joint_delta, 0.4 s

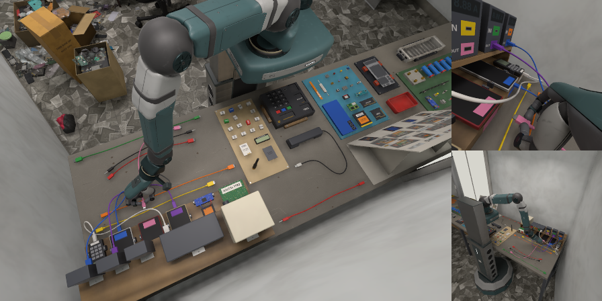R joints 70 70 98 -32 30, 288 -547 842, 34 -8 -94, -6 -100 6, 2, tips 18 34 106, 18 57 108, 6 46 62. Torso joints 801. Base. Camera 520 -355 1690, -33 18 -93, 40 92 3

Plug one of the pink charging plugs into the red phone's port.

R475532453510501498t501512494i503488493m500499501 B500500500
